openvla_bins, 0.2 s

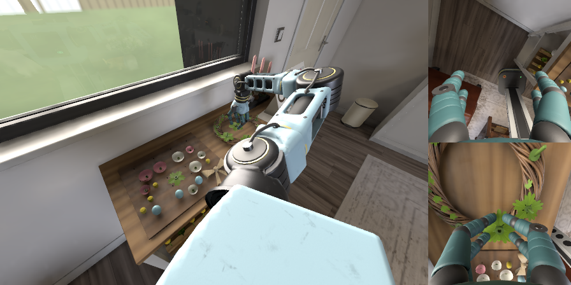R 123 -99 763, 0 70 71, 65 54 -54, 8, tips 19 -12 130, 19 12 130, -19 24 131, -19 -25 131. L -530 262 161, 0 70 71, 39 -65 65, 112, tips 19 66 131, 19 -66 131, -19 -66 131, -19 66 131. Base. Head -67 45. Camera 582, 0 -70 -71

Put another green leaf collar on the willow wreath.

164 126 130 128 128 128 0 128 128 128 128 128 128 128 128 128 128 128 128 128 128 128 128 128 128 255 128 128 128 128 128 128 128 128 128 128 128 128 128 128 128 128 128
